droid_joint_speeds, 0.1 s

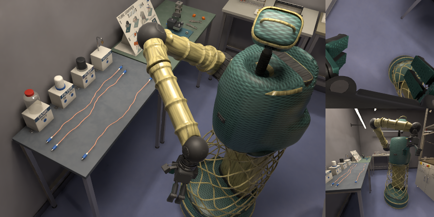R joints 126 1 73 100 111 73 -57, 605 255 290, 23 -3 -97, -51 -85 -10, 112. Torso joints 661. Camera 932 687 1298, -34 -59 -73, -89 45 5

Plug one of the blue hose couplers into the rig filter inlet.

[0.03, 0.32, -0.55, -0.12, -0.21, -0.15, -0.01, 0.00, 0.009]
